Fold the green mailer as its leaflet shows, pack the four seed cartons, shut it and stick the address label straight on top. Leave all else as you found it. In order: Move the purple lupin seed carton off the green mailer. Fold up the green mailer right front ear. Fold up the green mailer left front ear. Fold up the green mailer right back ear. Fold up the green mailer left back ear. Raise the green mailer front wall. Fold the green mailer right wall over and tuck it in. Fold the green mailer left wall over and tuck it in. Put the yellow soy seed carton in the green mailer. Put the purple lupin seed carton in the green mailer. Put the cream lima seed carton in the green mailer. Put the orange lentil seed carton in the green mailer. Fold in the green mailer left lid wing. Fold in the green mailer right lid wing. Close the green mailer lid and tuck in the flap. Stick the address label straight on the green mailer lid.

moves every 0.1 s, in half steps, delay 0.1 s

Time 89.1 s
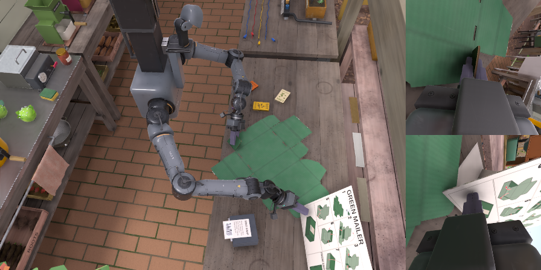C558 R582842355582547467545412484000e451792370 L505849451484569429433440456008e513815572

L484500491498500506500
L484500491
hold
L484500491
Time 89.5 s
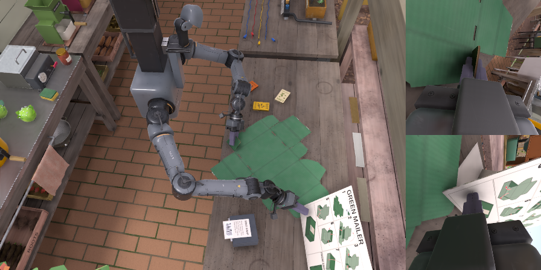C558 R582842355582547467545412484000e451792370 L505849450485569429434439456008e513815572

L484498491498500503500
hold
L486500493498500506500
L486500493
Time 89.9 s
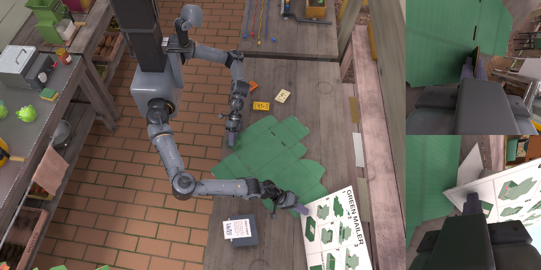C558 R582842355582547467545412484000e451792370 L504849449486569429434440455008e513816571

L484498491
L484498491
L484498491497500505500
L484500491
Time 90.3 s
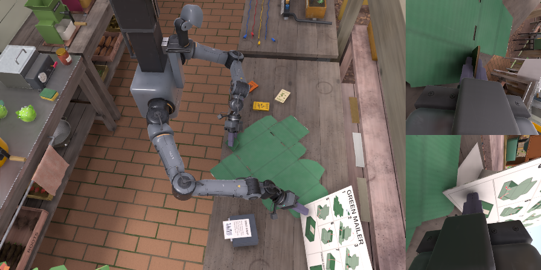C558 R582842355582547467545412484000e451792370 L503849448486569429435440455008e513816570

L484500491
L484498491
L484498491499500504500
L484498491
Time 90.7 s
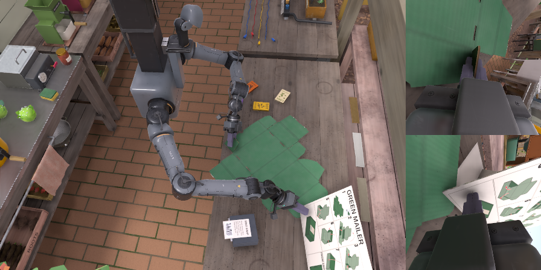C558 R582842355582547467545412484000e451792370 L502849448487568428435439454008e513816570

L484498491
L484500491
L484500491497500505500
hold
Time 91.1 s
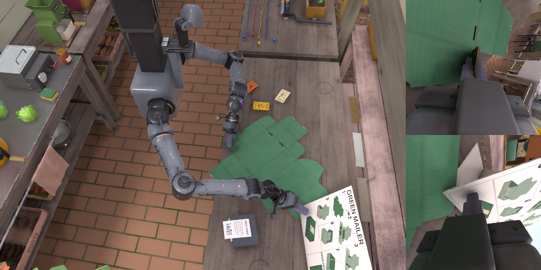C558 R582842355582547467545412484000e451792370 L501849447488569428435440453008e513816569

L484498491498500506500
hold
L484498491
hold
